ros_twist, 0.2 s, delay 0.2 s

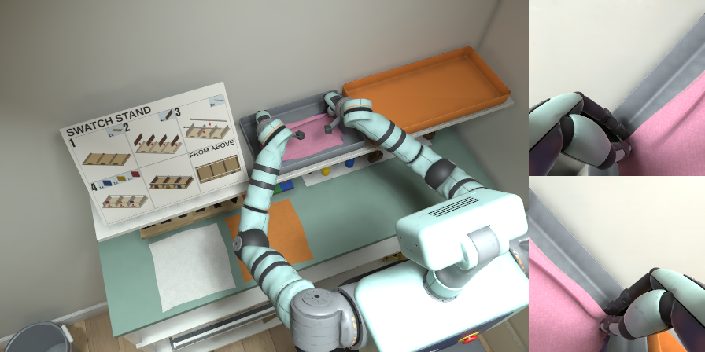R 632 -66 380, 27 0 -96, 96 0 27, 0, tips 13 32 105, 18 41 105, 4 40 106. L 641 138 379, 26 0 -97, -97 0 -26, 0, tips 13 -34 103, 17 -45 104, 3 -46 104. Base. Camera -154 376 1449, 51 -15 -85, -34 -94 -4

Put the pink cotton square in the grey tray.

right_twist: {linear: {x: 0.031, y: 0.002, z: -0.022}, angular: {x: 0.00, y: 0.00, z: 0.00}}
right_gripper: {position: 0.000}
right_thumb: {thumb_x: 0.000, thumb_y: 0.000, thumb_z: 0.000}
right_index: {index_x: 0.000, index_y: 0.000, index_z: 0.000}
right_middle: {middle_x: 0.000, middle_y: 0.000, middle_z: 0.000}
left_twist: {linear: {x: 0.024, y: 0.000, z: -0.021}, angular: {x: 0.00, y: 0.00, z: 0.00}}
left_gripper: {position: 0.000}
left_thumb: {thumb_x: 0.000, thumb_y: 0.000, thumb_z: 0.000}
left_index: {index_x: 0.000, index_y: 0.000, index_z: 0.000}
left_middle: {middle_x: 0.000, middle_y: 0.000, middle_z: 0.000}
cmd_vel: {linear: {x: 0.000, y: 0.000}, angular: {z: 0.00}}
